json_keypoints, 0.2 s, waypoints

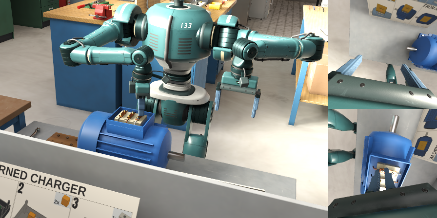R 391 -13 257, 0 0 -100, 90 43 0, 13. L 378 316 325, 0 -1 -100, 0 -100 1, 110. Base. Camera 1507 409 850, -86 -26 -44, -31 95 5
{"right": {"points": [390.5, -12.1, 377.3, 375.7, -19.8, 257.3, 405.7, -5.3, 257.3]}, "left": {"points": [378.2, 316.7, 444.8, 378.1, 250.7, 325.4, 378.1, 380.7, 324.3]}, "base": [0.0, 0.0, 0.000]}

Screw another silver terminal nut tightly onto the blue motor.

{"right": {"points": [390.6, -11.2, 377.3, 371.0, -21.6, 257.4, 410.6, -2.1, 257.3]}, "left": {"points": [378.3, 316.9, 444.6, 378.2, 250.8, 325.2, 378.2, 380.8, 324.1]}, "base": [-0.1, -0.1, 0.000]}
